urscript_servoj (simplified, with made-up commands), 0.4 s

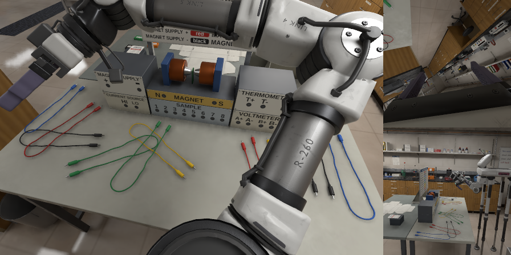R joints 31 118 -75 112 -2 57 -47, 444 358 394, -65 62 -45, -76 -56 33, 110. Torso joints 608. Base. Head 12 49. Camera 246 16 597, 65 14 -75, 21 -98 0
servoj([0.5493, 2.0593, -1.3150, 1.9552, -0.0428, 0.9996, -0.8230])
rq_move(0)
set_torso([0.608])
set_base([0.000, 0.000, 0.0000])
set_head([0.2093, 0.8494])

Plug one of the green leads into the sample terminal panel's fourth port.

servoj([0.4864, 2.0046, -1.5179, 2.0661, 0.3143, 0.4890, -0.4169])
set_base([0.000, 0.000, -0.0001])
set_head([0.2113, 0.8467])
